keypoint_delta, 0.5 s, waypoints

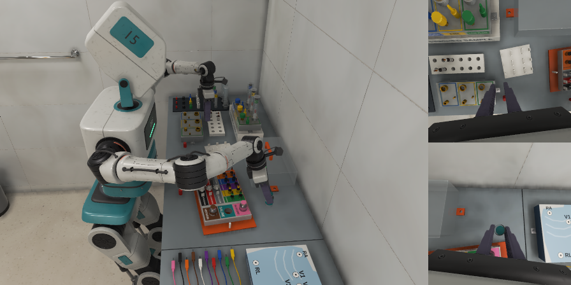R 229 872 877, 35 94 -2, -5 0 -100, 29. L -19 827 1390, 1 100 0, 20 0 -98, 24. Base. Camera 994, 1 58 82, 100 -2 0

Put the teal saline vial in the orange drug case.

R355508508497500496498500505 L500500500500500500500500500 B500500500
